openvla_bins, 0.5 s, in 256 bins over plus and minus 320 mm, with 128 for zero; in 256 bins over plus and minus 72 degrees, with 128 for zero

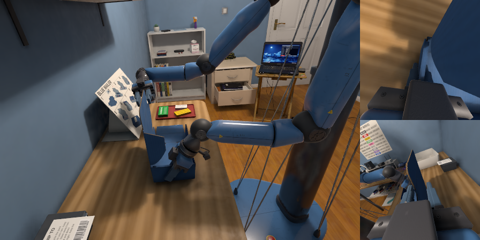R -154 -79 817, 15 65 -74, -97 23 1, 35. L -41 205 720, -50 77 39, -9 -49 87, 13. Base. Camera 565, -7 -86 -50

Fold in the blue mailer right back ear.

121 134 171 182 116 134 35 128 128 128 128 128 128 0 128 128 128
